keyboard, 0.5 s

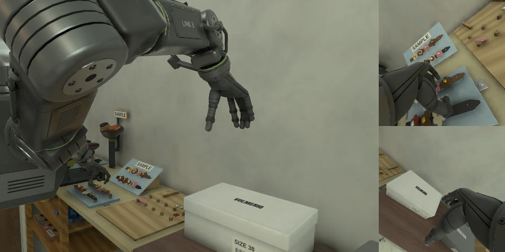R 77 75 614, 0 100 0, 73 0 68, 81, tips 13 -10 103, 18 89 104, 3 90 105, -11 90 102, -24 88 86. L -381 430 1210, 1 100 -5, -58 -3 -81, 28, tips 13 -11 91, 13 -68 92, 5 -37 62, -8 -33 55, -18 -33 50. Base. Camera 494, 0 13 99, 100 -2 0

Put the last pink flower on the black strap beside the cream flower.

R> d1 L> d112 f3 s18 i5 q13 j13
